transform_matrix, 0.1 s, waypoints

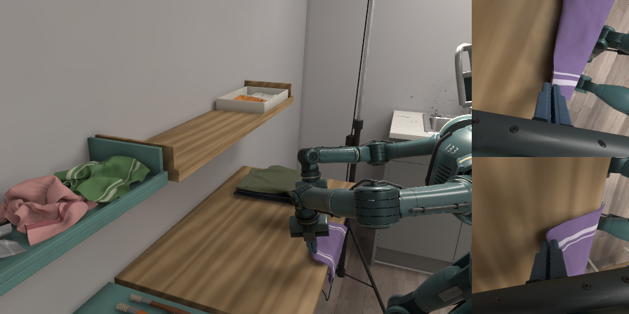R 501 -53 843, -23 22 -95, -96 -21 19, 3. L 451 179 842, -11 -30 -95, -96 -20 18, 3. Base. Camera 243 1227 1509, 38 -86 -33, -91 -41 1
right matrix: 0.155 -0.960 -0.233 0.501 -0.954 -0.206 0.216 -0.053 -0.256 0.189 -0.948 0.843; gripper: 0.003
left matrix: 0.244 -0.963 -0.111 0.451 -0.933 -0.202 -0.298 0.179 0.264 0.176 -0.948 0.842; gripper: 0.003
base: 0.000 0.000 0.000

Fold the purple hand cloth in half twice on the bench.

right matrix: 0.158 -0.960 -0.230 0.513 -0.954 -0.209 0.215 -0.053 -0.255 0.185 -0.949 0.836; gripper: 0.005
left matrix: 0.240 -0.964 -0.115 0.461 -0.935 -0.197 -0.295 0.179 0.261 0.178 -0.949 0.836; gripper: 0.006
